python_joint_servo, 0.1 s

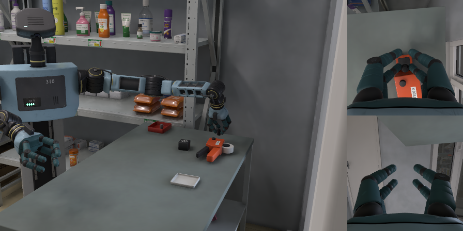R joints 63 33 -61 94 33 -41 -53, 680 -45 994, 83 45 -34, -48 88 0, 33, tips 18 -25 131, 19 25 131, -19 25 131, -19 -25 131. L joints 64 73 -49 45 -131 98 4, 358 747 895, -26 33 -91, 79 62 0, 11, tips 19 14 131, 19 -13 131, -19 -15 132, -19 15 131. Torso joints 611. Base. Camera 1724 -146 1436, -86 41 -29, 42 91 2
right.servo_j([1.107, 0.580, -1.061, 1.645, 0.574, -0.722, -0.928])
right.gripper.move(0.033)
right.move_thumb(0.018, -0.025, 0.131)
right.move_index(0.019, 0.025, 0.131)
right.move_middle(-0.019, 0.025, 0.131)
right.move_ring(-0.019, -0.025, 0.131)
left.servo_j([1.125, 1.276, -0.861, 0.786, -2.290, 1.714, 0.063])
left.gripper.move(0.011)
left.move_thumb(0.019, 0.014, 0.131)
left.move_index(0.019, -0.013, 0.131)
left.move_middle(-0.019, -0.015, 0.132)
left.move_ring(-0.019, 0.015, 0.131)
torso.move(0.611)
base.move(0.000, 0.000, 0.000)

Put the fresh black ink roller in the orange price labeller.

left.servo_j([1.122, 1.274, -0.862, 0.783, -2.290, 1.708, 0.063])
left.gripper.move(0.012)
left.move_index(0.019, -0.014, 0.131)
left.move_middle(-0.019, -0.008, 0.128)
left.move_ring(-0.019, 0.008, 0.129)
